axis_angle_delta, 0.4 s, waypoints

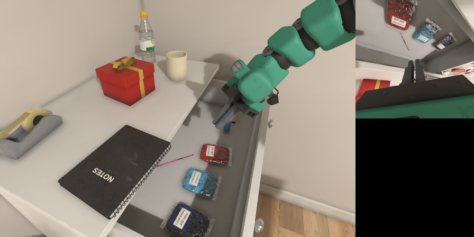R 577 -321 191, 47 35 -81, -70 71 -10, 6. Camera 504 104 536, 33 -71 -62, -91 -41 -2

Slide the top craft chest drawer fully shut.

position: -10.5 -1.9 2.0; rotation: -0.95 0.00 -0.30 11.3; gripper: 0.0
